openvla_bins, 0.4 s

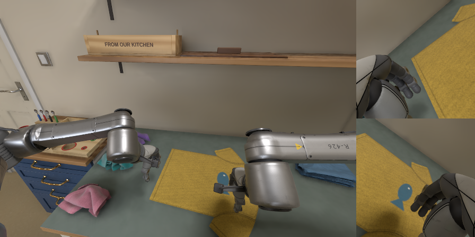R 178 248 467, 0 87 49, 25 -47 85, 51, tips 13 18 134, 24 86 135, 6 86 135, -11 85 131. L -101 204 576, 0 88 48, -26 46 -85, 53, tips 13 -16 134, 25 -85 135, 6 -86 135, -11 -85 131. Base. Head 14 29. Camera 1373, 0 -88 -48

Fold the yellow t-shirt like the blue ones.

135 182 124 128 129 129 100 127 128 128 128 124 128 128 125 128 128 126 128 136 162 145 128 128 128 100 128 125 128 128 132 128 128 129 128 128 130 128 128 128 128 128 128
